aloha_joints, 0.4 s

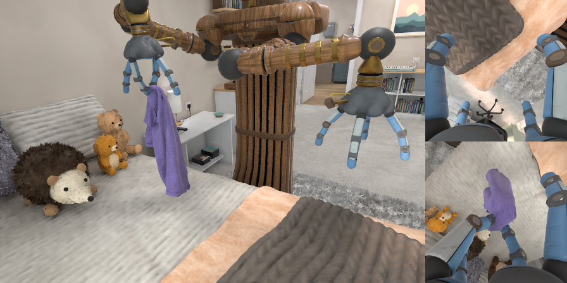R joints 26 110 -89 86 110 -92 52, 720 -51 469, 0 0 -100, 99 14 0, 1, tips 0 -8 180, 116 0 177, 5 12 180, -115 0 177. L joints -13 86 85 111 -88 -97 -8, 518 594 300, 0 0 -100, 0 -100 0, 195, tips 0 110 179, 110 0 179, 0 -110 179, -110 0 179. Torso joints 369. Base. Camera 1304 660 618, -74 -56 -37, -59 81 -7
[-0.226, 1.493, 1.479, 1.933, -1.528, -1.684, -0.132, 1.00, 0.000, 0.110, 0.179, 0.110, 0.000, 0.179, 0.000, -0.110, 0.179, -0.110, 0.000, 0.179, 0.461, 1.918, -1.550, 1.503, 1.915, -1.610, 0.910, 0.00, 0.000, -0.008, 0.180, 0.116, 0.000, 0.177, 0.005, 0.012, 0.180, -0.115, 0.000, 0.177, 0.369, 0.000, 0.000, 0.000]

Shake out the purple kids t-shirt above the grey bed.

[-0.226, 1.493, 1.479, 1.933, -1.528, -1.684, -0.132, 1.00, 0.000, 0.110, 0.179, 0.137, 0.000, 0.166, 0.000, -0.110, 0.179, -0.137, 0.000, 0.165, 0.461, 1.918, -1.550, 1.503, 1.916, -1.610, 0.910, 0.00, 0.000, 0.025, 0.155, 0.116, 0.000, 0.177, 0.000, -0.033, 0.142, -0.115, 0.000, 0.177, 0.369, 0.000, 0.000, 0.000]
